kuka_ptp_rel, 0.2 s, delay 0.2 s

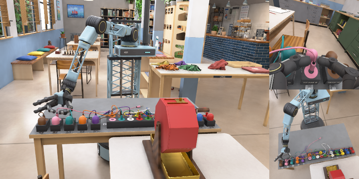R joints 43 76 -10 81 -37 -55 103, 772 -628 89, 90 -28 -33, -24 -96 16, 15, tips 0 -20 158, 30 124 157, 0 18 160, -30 125 157. Torso joints 641. Base. Camera 1984 -549 614, -91 29 -31, 30 95 4

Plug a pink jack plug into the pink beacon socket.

PTP_REL {A1 0.03, A2 0.20, A3 0.02, A4 -0.18, A5 0.01, A6 0.00, A7 -0.03}
GRIP(1.1)
SET_thumb({thumb_x 0.0, thumb_y 1.8, thumb_z 0.0})
SET_middle({middle_x 0.0, middle_y -4.1, middle_z 0.0})
